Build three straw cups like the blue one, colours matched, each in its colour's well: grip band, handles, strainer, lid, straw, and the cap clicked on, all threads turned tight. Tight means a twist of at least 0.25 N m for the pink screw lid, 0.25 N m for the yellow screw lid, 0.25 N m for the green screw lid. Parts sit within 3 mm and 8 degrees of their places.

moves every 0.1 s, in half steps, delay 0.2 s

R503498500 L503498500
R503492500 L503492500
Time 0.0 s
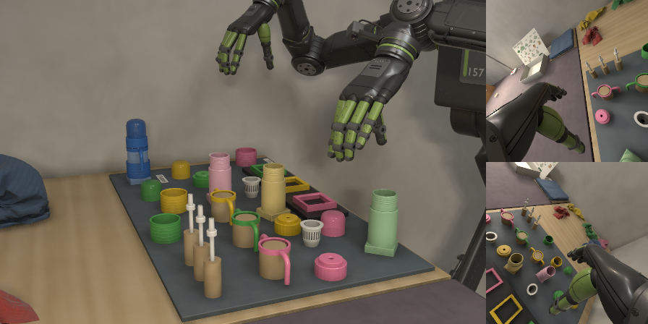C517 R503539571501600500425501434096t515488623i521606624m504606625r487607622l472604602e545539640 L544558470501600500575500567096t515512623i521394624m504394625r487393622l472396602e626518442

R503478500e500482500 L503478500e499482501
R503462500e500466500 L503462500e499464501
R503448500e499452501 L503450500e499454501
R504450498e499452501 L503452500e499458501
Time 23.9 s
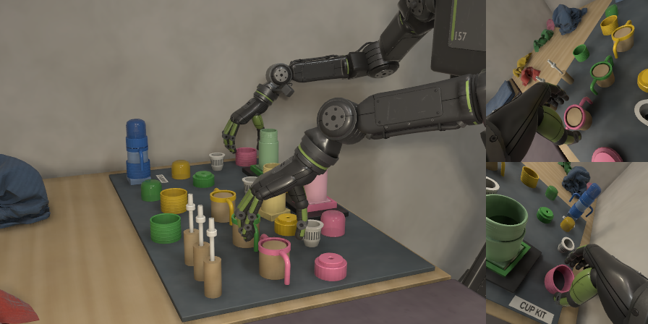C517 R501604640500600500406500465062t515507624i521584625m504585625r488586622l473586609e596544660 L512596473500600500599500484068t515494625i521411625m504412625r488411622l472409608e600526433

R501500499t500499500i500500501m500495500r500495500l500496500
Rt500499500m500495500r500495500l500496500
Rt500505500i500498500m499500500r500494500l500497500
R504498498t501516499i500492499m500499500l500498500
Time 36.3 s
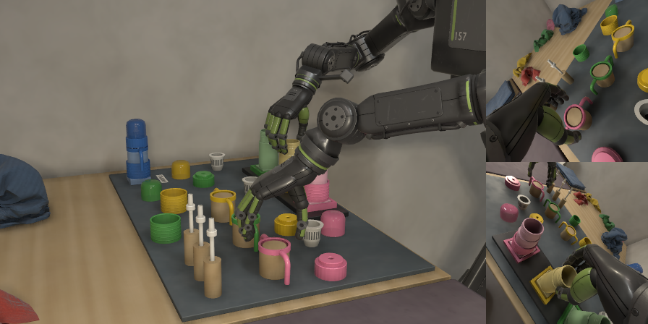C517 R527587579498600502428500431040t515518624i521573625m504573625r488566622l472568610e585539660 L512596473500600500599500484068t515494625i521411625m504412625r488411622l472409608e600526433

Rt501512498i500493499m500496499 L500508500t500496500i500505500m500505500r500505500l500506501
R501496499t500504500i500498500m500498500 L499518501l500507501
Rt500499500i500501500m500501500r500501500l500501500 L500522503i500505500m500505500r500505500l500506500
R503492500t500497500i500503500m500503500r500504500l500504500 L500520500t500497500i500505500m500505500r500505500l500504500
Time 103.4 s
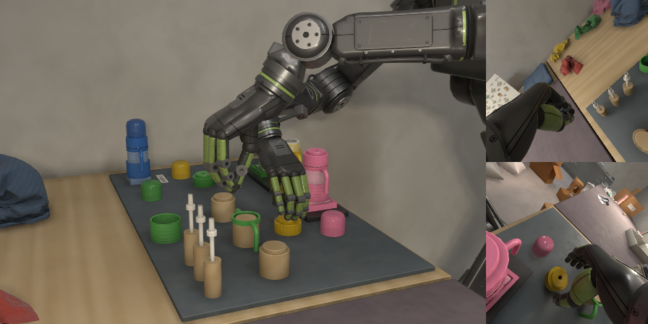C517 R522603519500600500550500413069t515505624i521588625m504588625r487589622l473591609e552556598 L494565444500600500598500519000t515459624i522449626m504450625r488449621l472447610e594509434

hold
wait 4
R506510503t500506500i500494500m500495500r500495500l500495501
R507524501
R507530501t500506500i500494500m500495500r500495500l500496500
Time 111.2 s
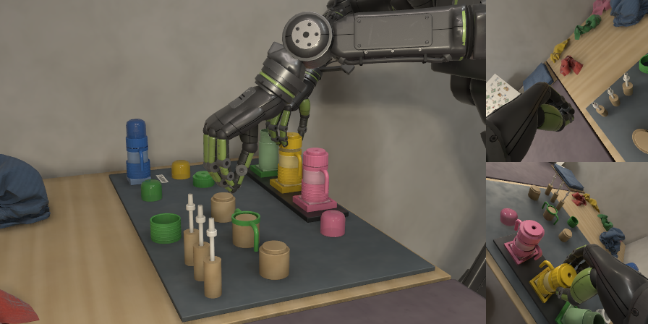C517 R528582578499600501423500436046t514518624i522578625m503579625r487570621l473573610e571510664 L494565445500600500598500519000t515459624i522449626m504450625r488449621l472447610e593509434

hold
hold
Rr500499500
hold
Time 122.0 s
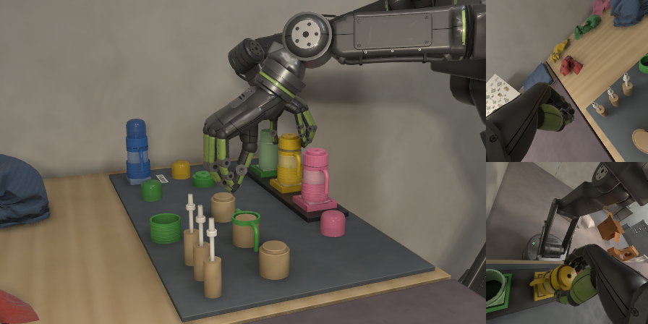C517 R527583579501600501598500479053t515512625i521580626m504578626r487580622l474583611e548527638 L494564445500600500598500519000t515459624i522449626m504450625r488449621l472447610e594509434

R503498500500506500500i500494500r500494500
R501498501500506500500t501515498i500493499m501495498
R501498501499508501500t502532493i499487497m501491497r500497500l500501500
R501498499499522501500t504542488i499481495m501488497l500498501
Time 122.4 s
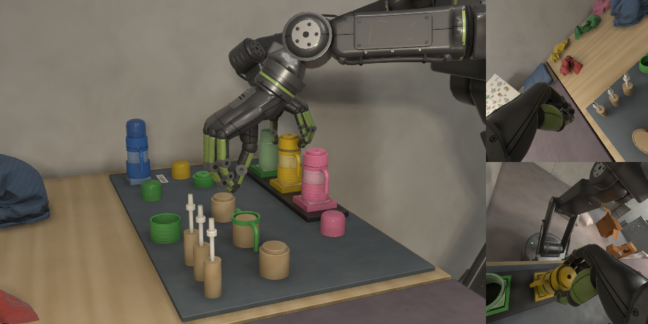C517 R527583579500600501597500475051t515511625i521576626m504577626r487573622l473590609e548527638 L494564445500600500598500519000t515459624i522449626m504450625r488449621l472447610e594509434

R503500497500544500500i499480495m500487497
R504500498500574500500t505539488i499477494m500484496r500498500e532484548
R504502498500598503500
R503502500500608503500
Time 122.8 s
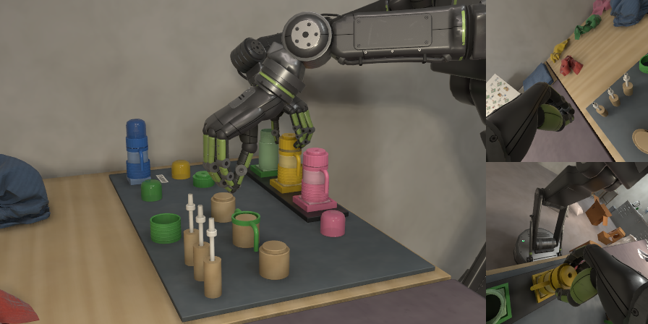C517 R527583579501600501588500452047t515516624i522577625m504577626r487571622l473587610e551526642 L494565445500600500598500519000t515459624i522449626m504450625r488449621l472447610e594509434

R503502500499608501500
R501502499499600501500
R501504499500592503500
R503504500500582503500
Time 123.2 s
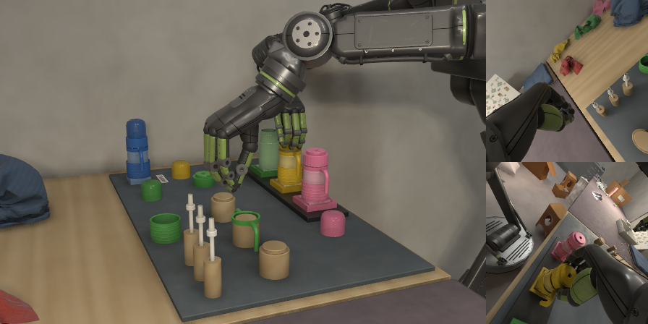C517 R527583579500600501527501404046t515515624i522577625m503577626r487569622l473587610e562519656 L494564445500600500598500519000t515459624i522449626m504450625r488449621l472447610e594509434

R503502500499572501500
R503504500500566500500
R503504500501564501500
R503504500501564501500
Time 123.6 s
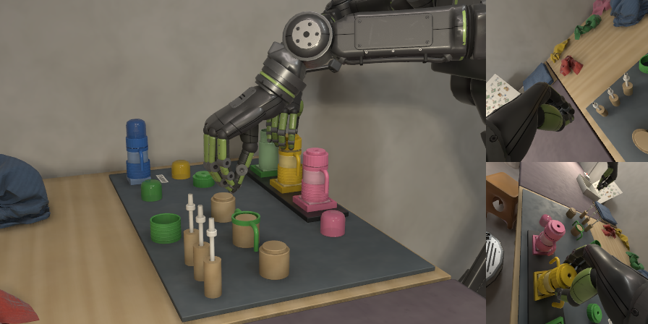C517 R527584578500600501463501407046t516515624i522577625m503576626r487569622l473587610e571511663 L494564445500600500598500519000t515459624i522449626m504450625r488449621l472447610e593509434

R503504500500564500500e504522498
R501504499500566500500
R501504499501580501500e495564482
R501504499501598501500
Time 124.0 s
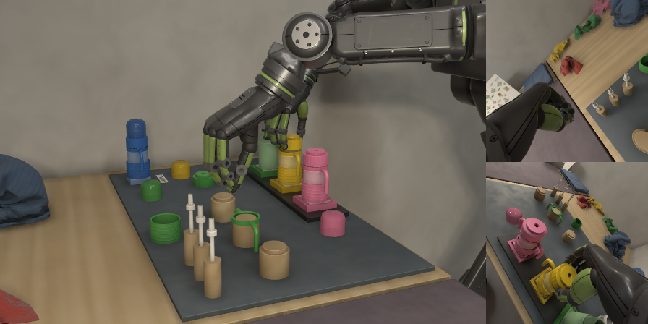C517 R527584578501600501428501431046t516516624i522577625m503576626r487569622l473587610e572513664 L494565445500600500598500519000t515459624i522449626m504450625r488449621l472447610e593509434

R501502499500576503500
R501502499500534503500
hold
hold
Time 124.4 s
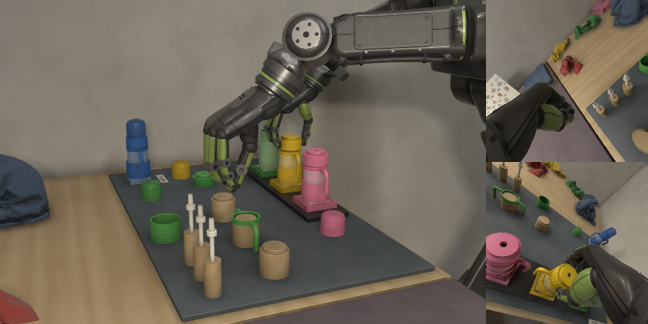C517 R527584578500600500402500479046t515515624i522577625m503576626r487569622l473587610e570527659 L494565445500600500598500519000t515459624i522449626m504450625r488449621l472447610e593509434

hold
R503498500500500500500
hold
hold
hold
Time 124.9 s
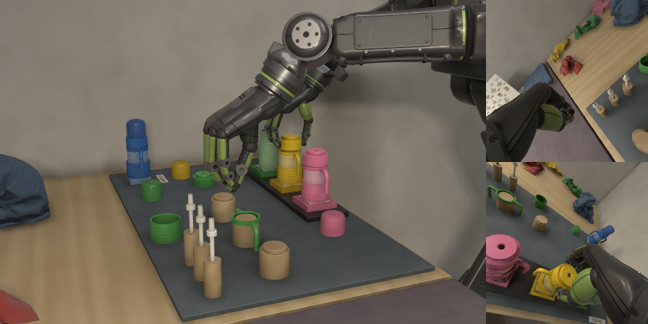C517 R527583578500600500402500481046t516516624i522577625m503576626r487569622l473587610e570528658 L494564445500600500598500519000t515459624i522449626m504450625r488449621l472447610e593509434

R503498500
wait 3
R501500499500496500500t502530493i498482497m501488497
R501502499503492500500t500510499i499494499m501496499
R503502500503492500500t500499500i500501500m500501500r500501500
R503502500500490500500t500497500i501503500m500503500r500504500l500503499
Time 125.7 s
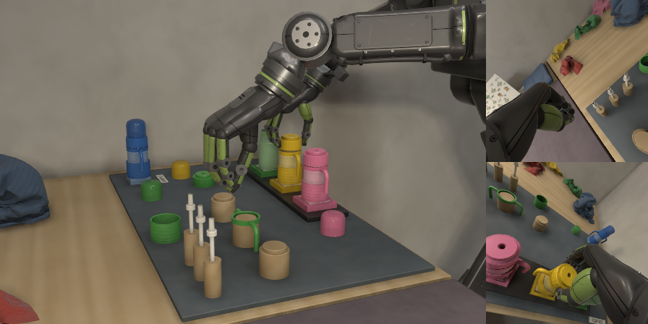C517 R527584578500600500402500479047t516515624i522577625m503576626r487569622l473587610e570527658 L494564445500600500598500519000t515459624i522449626m504450625r488449621l472447610e594509434

R503502500500470500500t500496500i501505500m500505500r500506500l500505498
R503498500500448500500t499490500i500511500m500511500r500513500l500508497
R504496501500432500500t499493500i499506500m501508500r500513500
R504496501500426497500t500497500m501503500r500510500l499504499e502442515
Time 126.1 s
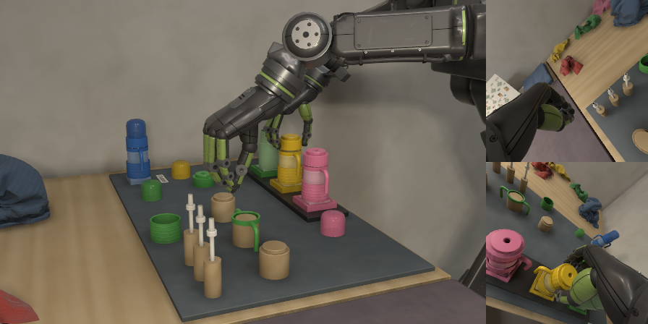C517 R527584578500600501406501467054t516512624i522580625m503580626r487573622l473588610e571524660 L494565445500600500598500519000t515459624i522449626m504450625r488449621l472447610e594509434

R503496500500426497500t500501500l499499500
R500494500499432501500t500502500i500499500l500496501
R501494501499436501500
R501494501500436500500
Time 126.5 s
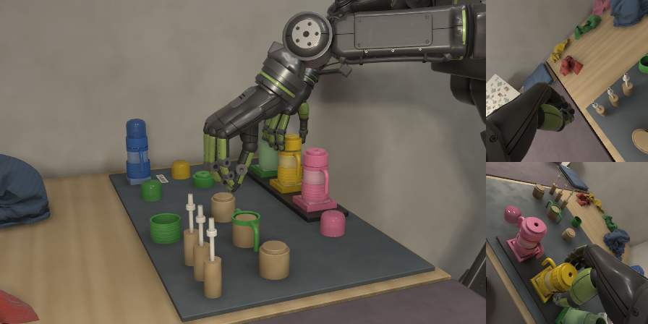C517 R528584579501600502436502423066t515506624i521587625m504587626r487586622l472592608e572513664 L494564445500600500598500519000t515459624i522449626m504450625r488449621l472447610e594509434

R501496499499430499500
R504498498500424497500e472520480
R504496498499420499500
R504496498500410500500
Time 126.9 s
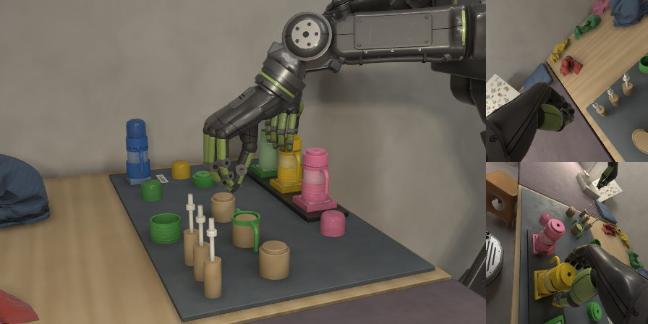C517 R527584579500600502480502402065t515507624i521586625m504587626r487586622l473589609e570514662 L494564445500600500598500519000t515459624i522449626m504450625r488449621l472447610e594509434

R504498498500396500500
R503498500501390499500
R501496501501390499500
R501498501501390499500
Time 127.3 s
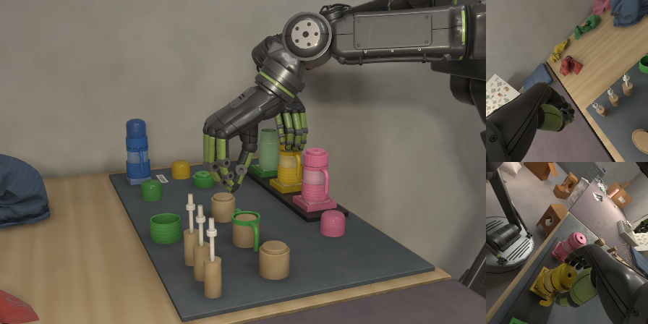C517 R527584579500600501547501412064t515507624i521586625m504586626r487586622l473589609e561521654 L494564445500600500598500519000t515459624i522449626m504450625r488449621l472447610e594509434

R501498501503396500500e448514427
R503498500503432500500
R503498500503474500500
hold
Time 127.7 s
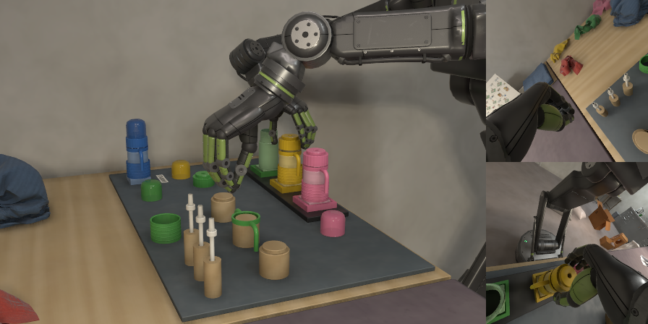C517 R527584579501600500596499473064t515507624i521586625m504587626r487586622l473589609e549527639 L494564445500600500598500519000t515459624i522449626m504450625r488449621l472447610e594509434

R501498501
R501498501
hold
hold
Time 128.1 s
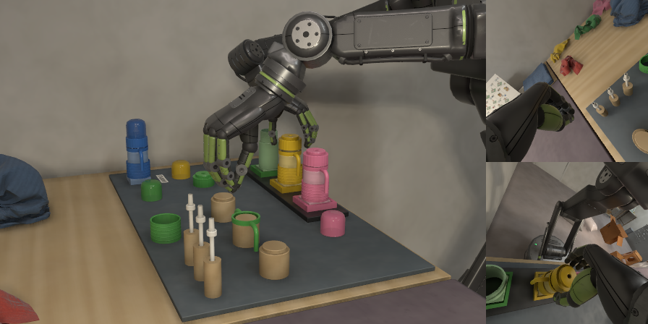C517 R527583579501600501599499485064t515507624i521586625m504586626r487586622l473589609e547528636 L494564445500600500598500519000t515459624i522449626m504450625r488449621l472447610e594509434

R503498500499504501500t500505500i500495500m500495500r500495499l500494500
R503498500499508501500
R503498500500508500500t500505500i500495500m500495500r500495500l500495500
R503498500500506500500t500504500i500495500m500494500r500495500l500494500
R501498499500504500500t500504500i500495500m500494500r500495500l500494500
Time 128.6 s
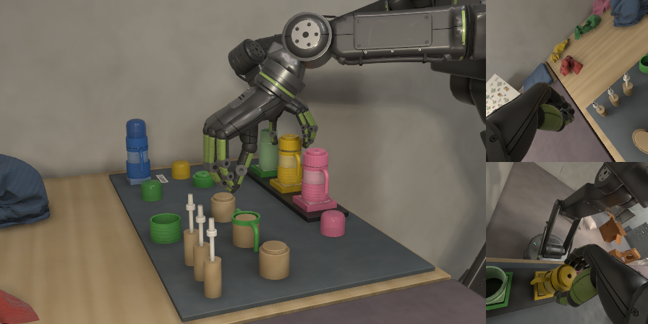C517 R527583579500600501598500481057t515511624i521582625m504583626r487582621l473584609e548527637 L494565445500600500598500519000t515459624i522449626m504450625r488449621l472447610e594509434

R501498499500504500500t500499500i500495500m500494499r500495500l500495500
R503498500501506501500t500506500i500497500m500498499r500495500l500496500
R503498500t502523496i499490498m500495498
R503498500500504500500t504538490i499484496m500492497
